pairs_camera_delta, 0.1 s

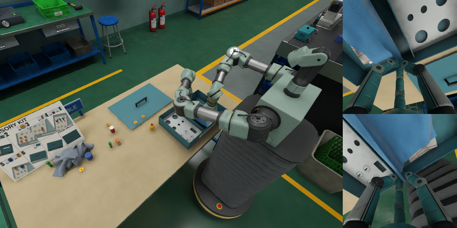R 242 31 1205, -5 64 77, 92 33 -21, 0, tips 0 -8 148, 9 5 150, -5 1 147. L 95 -93 1298, -5 64 77, -69 53 -49, 0, tips 0 4 148, 5 -6 147, -9 -5 148. Base. Camera 1062, 5 -64 -77

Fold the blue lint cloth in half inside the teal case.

R: position x=+2 y=+5 z=+9 rotation rx=-0.1 ry=+0.8 rz=+0.9 grip=+7 thumb thumb_x=+0 thumb_y=+14 thumb_z=-8 index index_x=-22 index_y=-13 index_z=-14 middle middle_x=+16 middle_y=-8 middle_z=-11 | L: position x=+2 y=+5 z=+10 rotation rx=+0.0 ry=+1.2 rz=+1.6 grip=+4 thumb thumb_x=+0 thumb_y=-15 thumb_z=-9 index index_x=-13 index_y=+11 index_z=-10 middle middle_x=+18 middle_y=+11 middle_z=-11
